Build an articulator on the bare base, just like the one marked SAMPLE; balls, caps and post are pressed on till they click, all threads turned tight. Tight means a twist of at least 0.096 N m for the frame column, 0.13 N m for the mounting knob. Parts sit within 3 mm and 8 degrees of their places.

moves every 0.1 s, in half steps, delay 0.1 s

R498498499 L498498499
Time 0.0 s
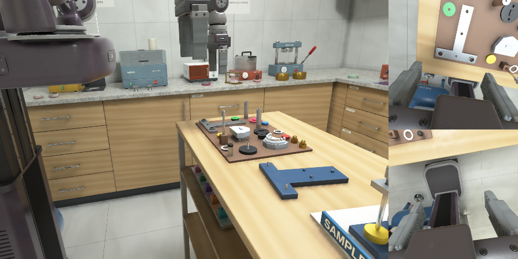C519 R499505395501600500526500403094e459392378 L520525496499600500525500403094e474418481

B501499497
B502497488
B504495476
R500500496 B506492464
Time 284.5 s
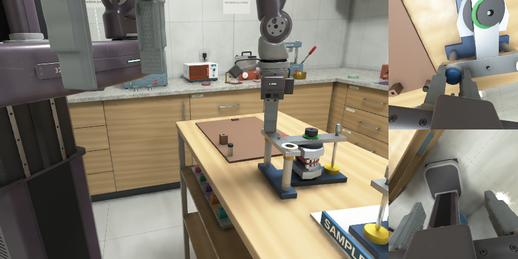C519 R481505317501600500455500410094e440393331 L543549403500600501472501404024e523426407

L497496501
L497494501
hold
L496496498
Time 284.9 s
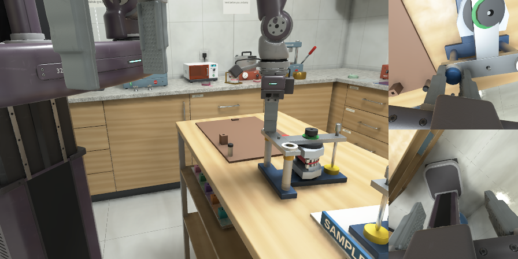C519 R482504317501600500455500410094e440393331 L543549403500600500472500404024e522425408

hold
hold
hold
L498498499
L497500501498500499512
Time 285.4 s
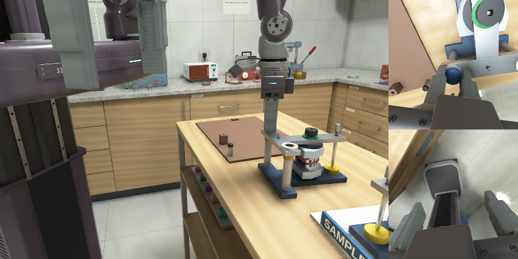C519 R482504317501600500455500410094e440392331 L543549403500600501472500404024e522425408

hold
hold
hold
L500496500
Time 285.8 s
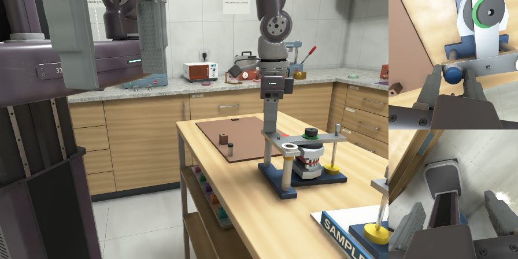C519 R482504317501600500455500410094e440392331 L543549403500600500472500404036e522425408

L502478505
L507464518
L523472547
L541492572502500501503
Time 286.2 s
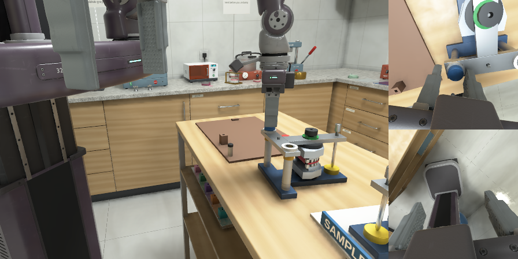C519 R482505317501600500455500410094e440392331 L545545406500600500472500404036e521422412

L550514585
L550534587
L547546583
L544550580
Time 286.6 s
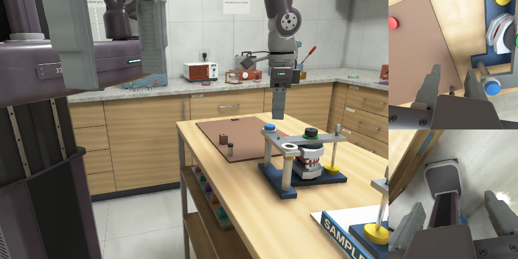C519 R482504317501600500455500410094e440393331 L556549424499600499472499404039e528430425

L544550580
L544550580501500498503
L541550577
L539548571
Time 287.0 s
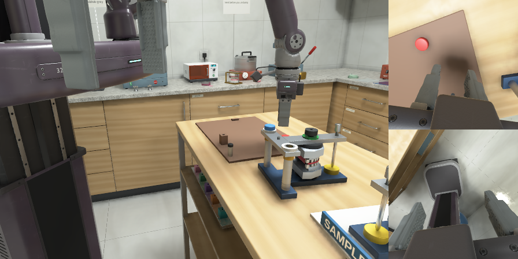C519 R482504317501600500455500410094e440392331 L566561441499600499472499404039e534444437

L529540554
L518530534
L506514516
L500504504
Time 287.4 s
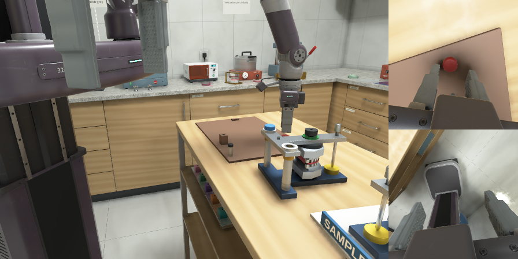C519 R482504317501600500455500410094e440392331 L572569451499600499472499404042e535453442

hold
hold
hold
hold
L498510499
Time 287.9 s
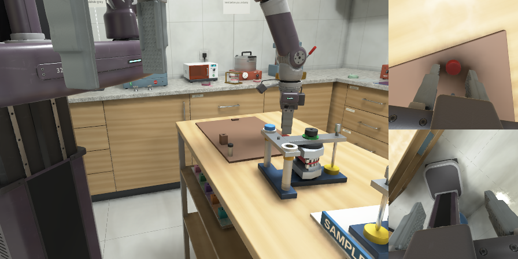C519 R482504317501600500455500410094e440392331 L572569451500600500472499404042e535453442

L499524497
L499528497
L498522499
L498512499
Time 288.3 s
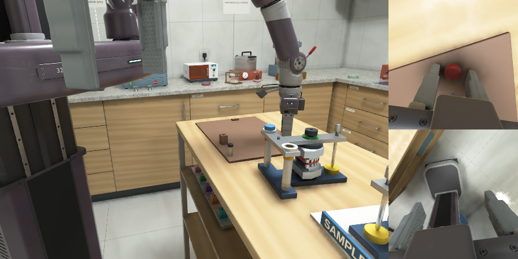C519 R482504317501600500455500410094e440392331 L572574451500600500472499404042e536458442

hold
hold
L498496499501500498460
L498496499501500498460
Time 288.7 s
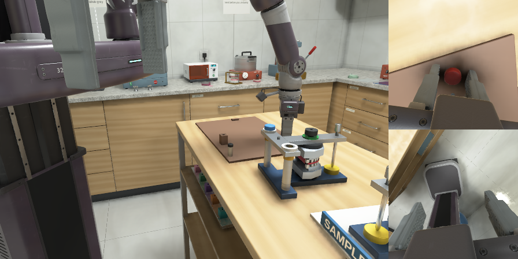C519 R482504317501600500455500410094e440392331 L572576451500600500472500404041e536459442

L497498501500500500472
hold
hold
hold
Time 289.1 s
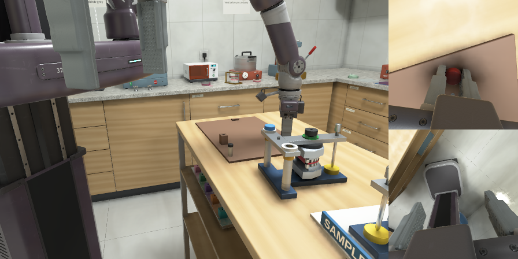C519 R482504317501600500455500410094e440392331 L572576451500600500472500404024e536459442

L495476491500502500500
L491456481
L482444457500502500500
L473442432500504500500
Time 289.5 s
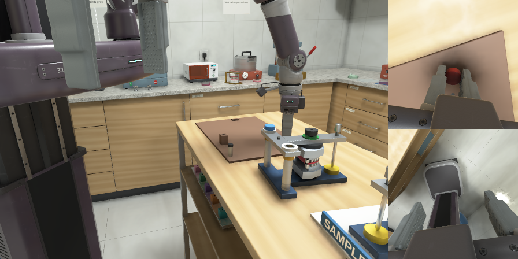C519 R482504317501600500455500410094e440392331 L571568447501600500471500404024e535450439

L469448415499506502500
L466456407499506502500
L465460404499506502500
L465460404499508502500
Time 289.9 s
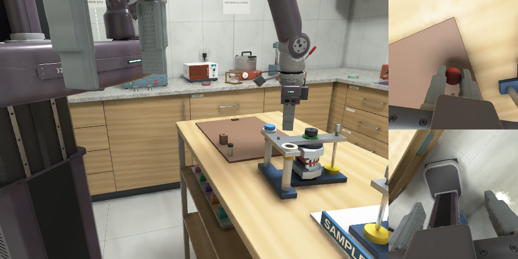C519 R482505317501600500455500410094e440393331 L564558428501600501467501406024e532438426

L465460404499508502500
L463460403497506501500
L463460403497506501500
L463464403497506501500
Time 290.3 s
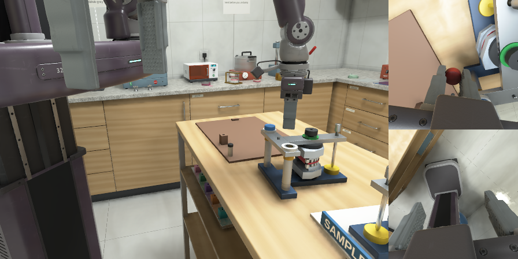C519 R482504317501600500455500410094e440392331 L557550407501600501462501407024e526429412

L464470402497506501500
L464476402499506502500
L465482404499506502500
L465488409497506501500
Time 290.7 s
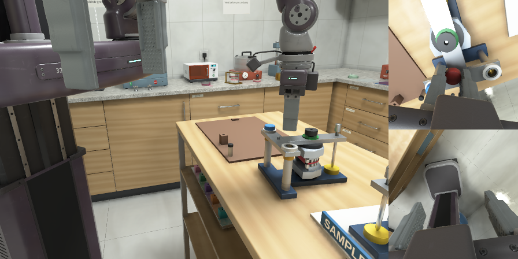C519 R482504317501600500455500410094e440392331 L549544386500600501458501409024e520425398

L474496430497506501500
L483502453
L491504476
hold
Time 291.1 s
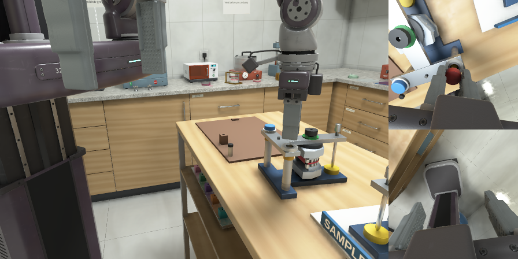C519 R482505317501600500455500410094e440392331 L546545375500600501456500410024e517426391

hold
hold
hold
hold
L499502502
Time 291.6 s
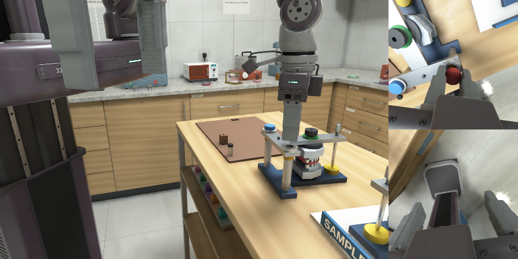C519 R482504317501600500455500410094e440392331 L546545375500600500456500410024e517426391

L500508504
L500510504
L499508502
L497508501
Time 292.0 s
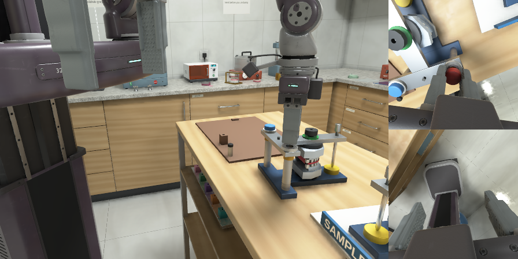C519 R482504317501600500455500410094e440392331 L546547376500600500456500410024e518427391

L497508501
L497508501
L497508501
L497506501
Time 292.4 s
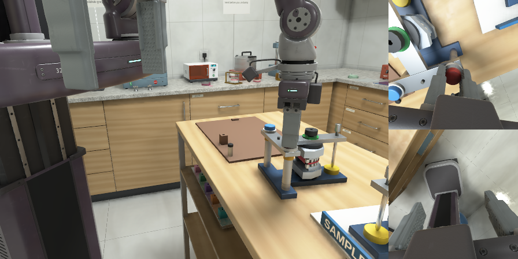C519 R482504317501600500455500410094e440392331 L546549376500600500456500410024e519429391

hold
hold
L497504501
L499506502
L499510502
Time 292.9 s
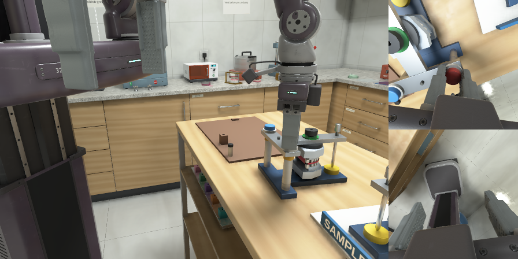C519 R481504317501600500455500410094e440392331 L546549376500600500456500410024e519429390

L497512501
L497510501
hold
L497508501
L497504501
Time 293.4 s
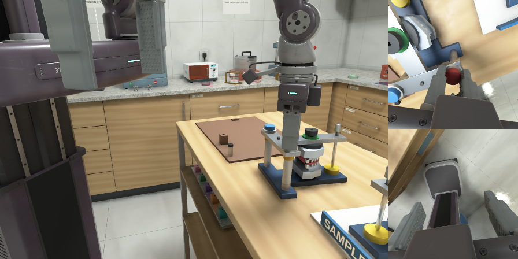C519 R481505317501600500455500410094e440393331 L546550376500600500456500410024e519430390

L497500501
L497496501
hold
L497496501
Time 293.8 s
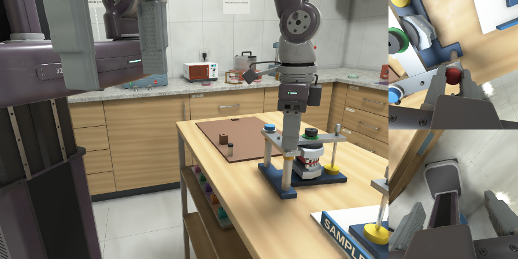C519 R482505317501600500455500410094e440393331 L546549376500600500456500410024e519429390

hold
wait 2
L497496501
hold
L498496499
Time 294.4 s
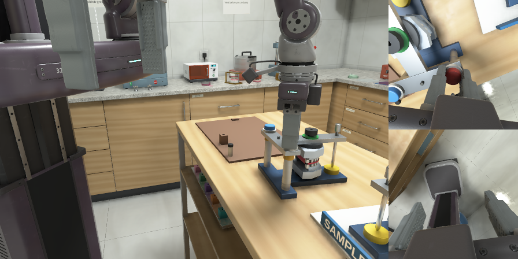C519 R482504317501600500455500410094e440392331 L546549376500600500456500410024e519429391

hold
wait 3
L497500501
L497502501500500500512
L497502501
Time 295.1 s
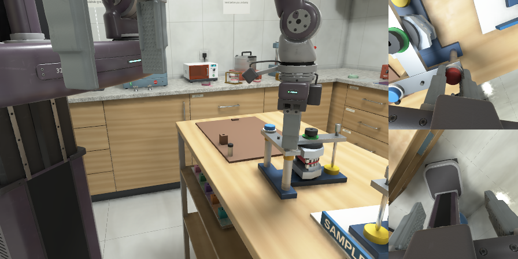C519 R482504317501600500455500410094e440392331 L546549376500600500456500410035e519429390

hold
hold
L498496504
L494482508
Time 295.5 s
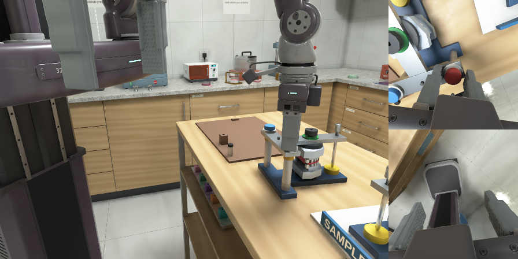C519 R482504317501600500455500410094e440392331 L546549376500600500456500410036e519429391

L487468520
L476468546
L463478571500500500497
L456490586
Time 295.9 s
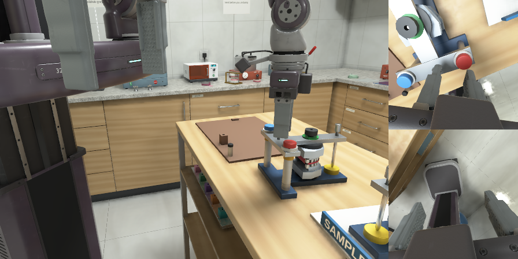C519 R482505317501600500455500410094e440392331 L541544385500600499456499410035e516422397

L455504589
Re499500502 L455518589e513498545
L456530586
Re500498500 L458544582503500499500e518530549
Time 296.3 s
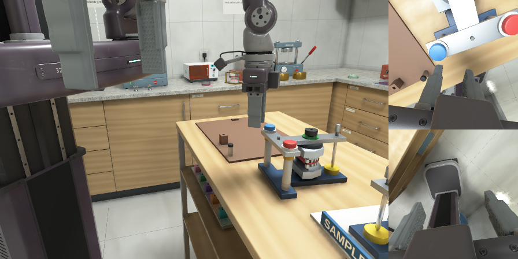C519 R482505317501600500455500410094e440393331 L532547404500600499456499410033e518421408

Re500496500 L458552576e498546554
Re500496500 L462556568e481556555
Re502498501 L464556563e471558553
Re503498499 L474544545e474548539
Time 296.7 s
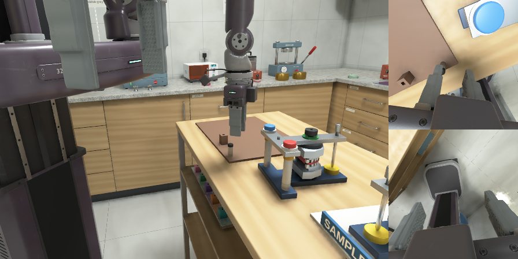C519 R481504317501600500455500410094e440392331 L524559419500600500456500410033e516432419

Re503498499 L484532528e479534524
L494516515e486518511
Le492506503
hold
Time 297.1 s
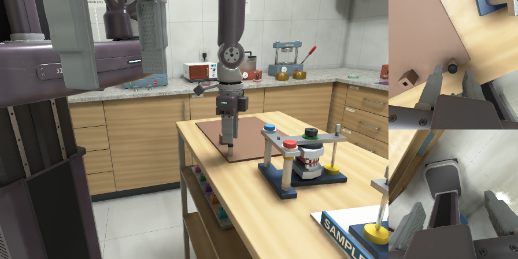C519 R482505317501600500455500410094e441392330 L522564423500600500456500410033e514437423

hold
L498516499
Re500500500 L498532499e529530499
L500536500e537534501
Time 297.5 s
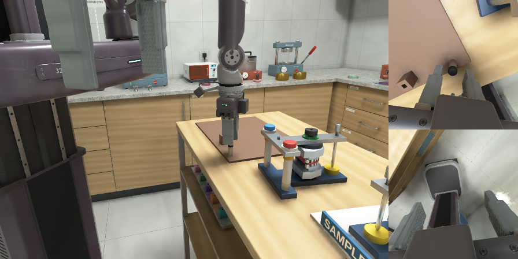C519 R481504317501600500455500410094e441392330 L522567423500600500456500410033e516440423

L499530502
L497516501
hold
L496498498
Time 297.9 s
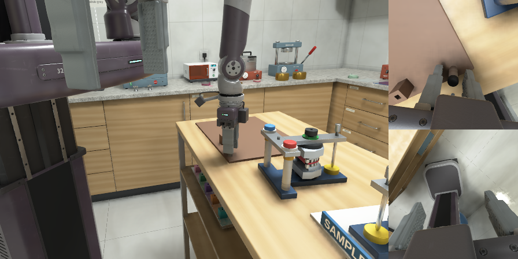C519 R482504317501600500455500410094e441392330 L522572423500600500456500410033e519444423

L498498499
hold
L500498500500500500467
hold
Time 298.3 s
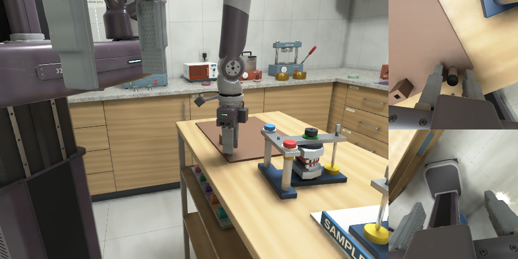C519 R482504317501600500455500410094e441392330 L522572423500600500456500410028e519444423

hold
hold
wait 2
L499480497
Re500500500 L502460494e496462494
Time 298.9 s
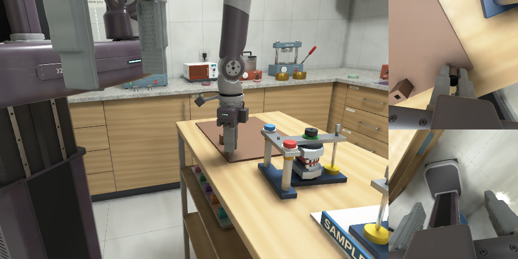C519 R482505317501600500455500410094e441392330 L522570423500600500456500410014e519443423

Re499500502 L510442482e503444484
Re500502500 L518430469e501434472
L525424458e479432469
L530426452e461438470
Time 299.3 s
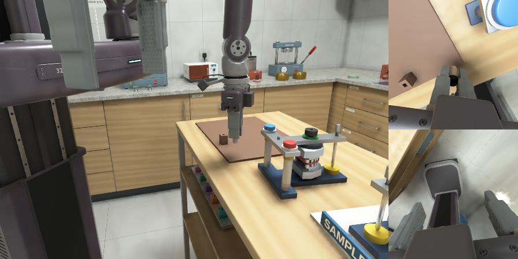C519 R482504317501600500455500410094e441392330 L526556417501600500456500410014e517429417

L534428447
L535430443
L538442438
L543456431
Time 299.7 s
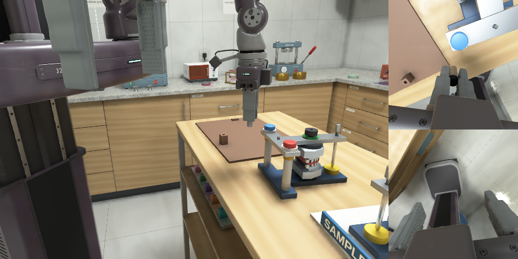C519 R481504317501600500455500410094e441392330 L534542405501600501456501410014e510419410

L546476429
L544494434497500501500
L533508449
L520514469
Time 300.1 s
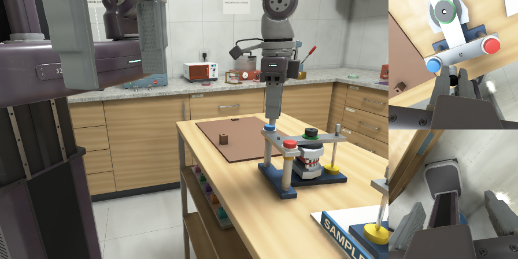C519 R482505317501600500455500410094e441392331 L543540391499600501456500410014e512421403

L508508486
hold
hold
hold
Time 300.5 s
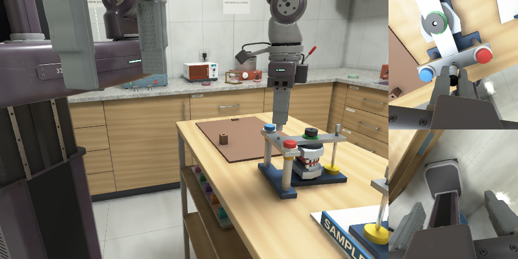C519 R481504317501600500455500410094e440392331 L545541389500600500456500410014e513423402

L500500500
L500504500
L498508499
L496508500
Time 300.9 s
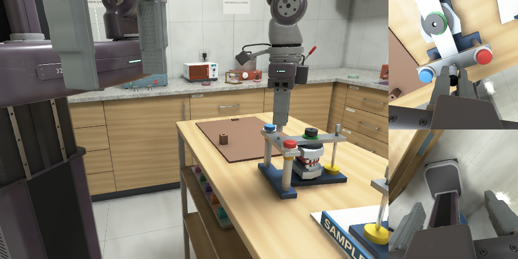C519 R482505317501600500455500410094e441392330 L545542389500600500456500410014e513424402

L496508500
L497510501
L498510499
L498510499
